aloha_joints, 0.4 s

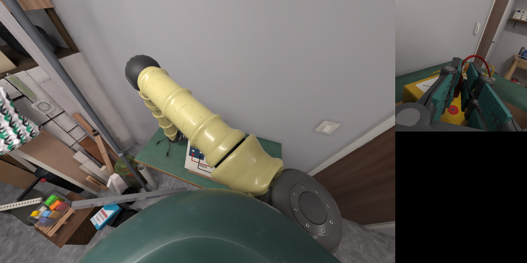R joints 104 -10 -9 101 -53 -82 -9, 548 -421 136, -47 -88 -3, -88 47 0, 12. Torso joints 830. Base. Head -34 49. Camera 115 -44 815, 55 -36 -75, -55 -83 0
[1.824, -0.175, -0.153, 1.756, -0.927, -1.432, -0.165, 0.10, 0.830, 0.000, 0.000, 0.000, -0.586, 0.850]

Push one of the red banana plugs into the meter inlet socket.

[1.804, -0.176, -0.154, 1.751, -0.925, -1.424, -0.153, 0.00, 0.830, 0.000, 0.000, 0.000, -0.584, 0.850]
